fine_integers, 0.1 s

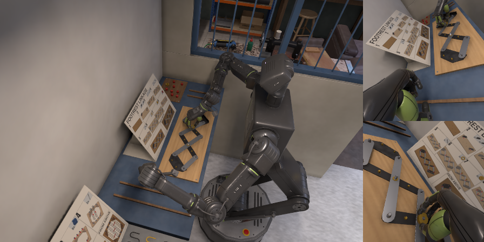R 378 -113 836, 0 1 -100, 90 44 0, 13, tips 6 32 123, 24 58 125, -1 62 125, -10 43 56, -22 42 51. L 490 340 920, 0 0 -100, -38 93 0, 18, tips 17 -24 106, 17 -70 108, 6 -43 74, -10 -40 66, -21 -39 60. Base. Camera 270 936 1950, 12 -69 -71, -98 -21 4
37783,-11348,83636,-16550,-26583,-110,1335,606,3165,12252,2394,5794,12490,-125,6207,12455,-1044,4264,5592,-2198,4205,5065,48963,34011,91960,6009,-30784,14,1765,1665,-2412,10631,1681,-7045,10759,636,-4309,7388,-994,-4004,6587,-2116,-3876,5978,0,0,0

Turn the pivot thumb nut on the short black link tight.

37793,-11508,83643,-15569,-27142,-76,49,2479,6860,10473,2011,3942,11602,460,4170,11423,-1067,4286,5580,-2122,4124,5122,48984,33889,92001,6008,-30784,14,1778,1638,-2326,10602,1668,-7100,10770,637,-4310,7399,-1002,-4042,6541,-2086,-3867,5984,18,-18,-2
